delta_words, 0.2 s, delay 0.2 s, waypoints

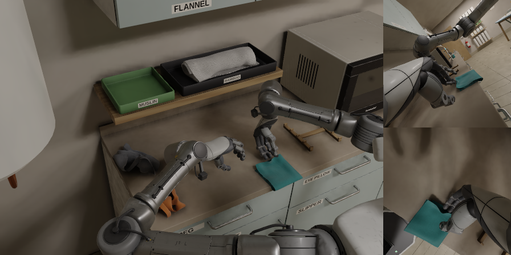R 281 947 1082, 34 73 -59, -37 68 63, 35, tips 14 25 135, 25 76 136, 7 77 136, -12 77 132. L 136 893 981, 45 85 28, -72 53 -45, 40, tips 14 -23 134, 25 -78 135, 7 -79 136, -11 -79 131. Base. Camera 996, 0 61 80, 100 1 0

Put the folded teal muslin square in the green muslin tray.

R up 10 away 10 open 1t500500500i500501500m500500500r500500500 L right 0 close 1t500499500i500500500m500501500r500501500 B499500500
